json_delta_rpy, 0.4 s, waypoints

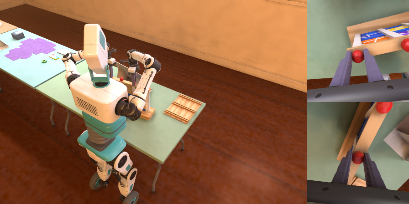R 447 65 309, 0 0 -100, 90 43 0, 28. L 411 296 311, 0 0 -100, 7 -100 0, 28. Base. Camera -609 -839 1334, 62 42 -66, 57 -82 1

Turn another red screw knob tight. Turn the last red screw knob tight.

{"right": {"position": {"x": -0.6, "y": 0.8, "z": 0.0}, "rotation": {"roll": 0.0, "pitch": 0.0, "yaw": -0.5}, "grip": 0.34}, "left": {"position": {"x": -0.2, "y": 0.1, "z": 0.0}, "grip": 0.31}, "base": {"forward": -0.2, "left": 0.0, "turn_left": 0.0}}
